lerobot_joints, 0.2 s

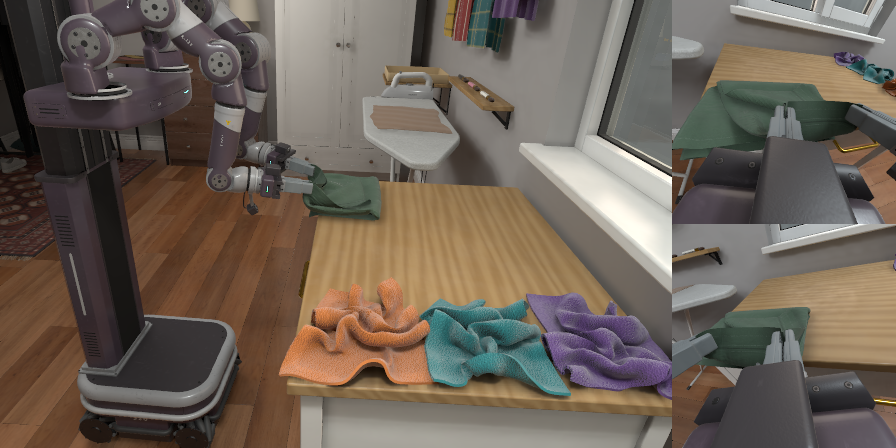R joints -16 63 57 72 0 -92 0, 505 -61 237, 95 27 -17, 27 -96 0, 6. L joints -15 65 51 79 0 -95 0, 498 73 238, 95 -26 -18, -26 -97 0, 4. Torso joints 822. Base. Camera 658 -1196 680, -6 90 -43, 100 8 3
{"right_j1.pos": -16.3, "right_j2.pos": 63.3, "right_j3.pos": 56.6, "right_j4.pos": 71.7, "right_j5.pos": 0.4, "right_j6.pos": -92.1, "right_j7.pos": 0.3, "right_grip.pos": 7, "left_j1.pos": -14.7, "left_j2.pos": 65.3, "left_j3.pos": 51.5, "left_j4.pos": 78.7, "left_j5.pos": -0.3, "left_j6.pos": -95.2, "left_j7.pos": -0.3, "left_grip.pos": 4, "t1.pos": 822.4, "forward.pos": 0.0, "left.pos": 0.0, "turn_left.pos": 0.0}

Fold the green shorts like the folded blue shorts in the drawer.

{"right_j1.pos": -16.2, "right_j2.pos": 69.6, "right_j3.pos": 56.6, "right_j4.pos": 66.2, "right_j5.pos": -0.2, "right_j6.pos": -96.9, "right_j7.pos": -0.1, "right_grip.pos": 5, "left_j1.pos": -15.0, "left_j2.pos": 72.0, "left_j3.pos": 51.6, "left_j4.pos": 72.6, "left_j5.pos": 0.0, "left_j6.pos": -100.4, "left_j7.pos": 0.0, "left_grip.pos": 3, "t1.pos": 822.4, "forward.pos": 0.0, "left.pos": 0.0, "turn_left.pos": 0.0}
